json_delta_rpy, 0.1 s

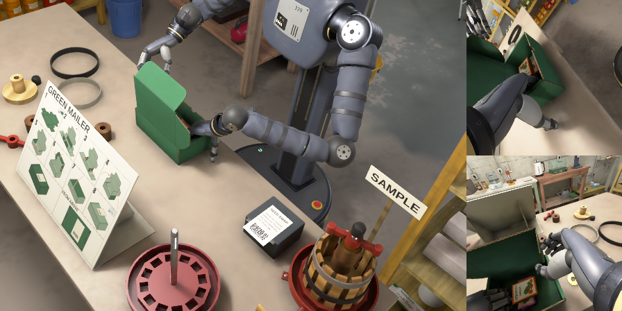R 521 -132 179, 38 59 -71, 84 -54 0, 33, tips 14 23 124, 22 73 124, 4 69 125, -12 69 122, -27 71 109. L 479 71 19, 18 4 -98, -10 100 2, 84, tips 15 3 125, 21 -97 125, 4 -96 125, -12 -96 122, -28 -97 106. Base. Camera 1146 916 1140, -47 -50 -73, -79 61 10

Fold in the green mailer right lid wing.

{"right": {"position": {"x": 1.4, "y": -9.5, "z": -0.9}, "rotation": {"roll": -0.1, "pitch": -0.4, "yaw": 3.7}, "grip": 0.43, "index": {"index_x": -0.9, "index_y": -0.6, "index_z": 0.9}}, "left": {"grip": 0.84}}
